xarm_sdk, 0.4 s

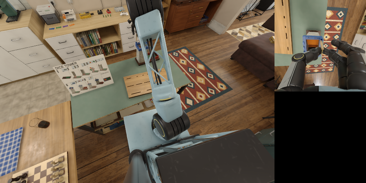R 884 -54 320, 11 2 -99, 98 15 11, 0, tips 0 -5 173, 30 43 178, 0 14 174, -30 43 178. Camera -3 187 844, 48 -12 -87, -25 -97 0
arm.set_servo_cartesian([883.8, -54.0, 320.2, 173.8, -0.3, 98.7])
arm.set_gripper_position(0)
arm.move_thumb(0.0, -5.3, 173.4)
arm.move_index(30.3, 42.8, 177.9)
arm.move_middle(0.0, 13.9, 173.9)
arm.move_ring(-30.3, 42.6, 177.8)

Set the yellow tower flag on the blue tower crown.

arm.set_servo_cartesian([889.3, -51.4, 315.0, 173.5, -0.1, 97.8])
arm.move_thumb(0.0, 9.2, 166.1)
arm.move_index(30.3, 42.8, 177.6)
arm.move_middle(0.0, -5.6, 164.6)
arm.move_ring(-30.3, 42.7, 177.6)
